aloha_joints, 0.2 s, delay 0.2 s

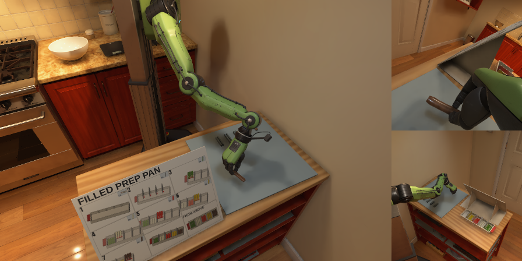R joints 29 43 45 -91 111, 400 -647 66, 6 -7 -100, -73 -69 0, 1, tips 15 35 124, 16 58 125, 7 45 64, -10 42 58. Torso joints 793. Base. Camera 289 -1208 830, -5 72 -69, 100 6 -1
[0.509, 0.748, 0.786, -1.594, 1.937, 0.01, 0.015, 0.035, 0.124, 0.016, 0.058, 0.125, 0.007, 0.045, 0.064, -0.010, 0.042, 0.058, 0.793, 0.000, 0.000, 0.000]

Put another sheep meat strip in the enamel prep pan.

[0.509, 0.744, 0.768, -1.576, 1.939, 0.01, 0.015, 0.042, 0.122, 0.017, 0.051, 0.123, 0.007, 0.045, 0.064, -0.010, 0.041, 0.059, 0.840, 0.000, 0.000, 0.000]
